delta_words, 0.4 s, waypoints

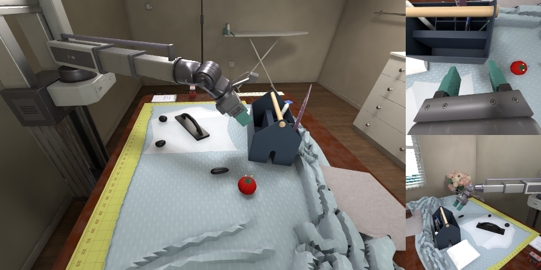R 138 319 546, 67 74 -3, 1 -6 -100, 58. Base. Camera 1257, 0 59 81, 100 1 0

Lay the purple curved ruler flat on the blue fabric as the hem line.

R right 80 up 25 away 44 tipaway 1 cw 6 tipright 11 B500500500
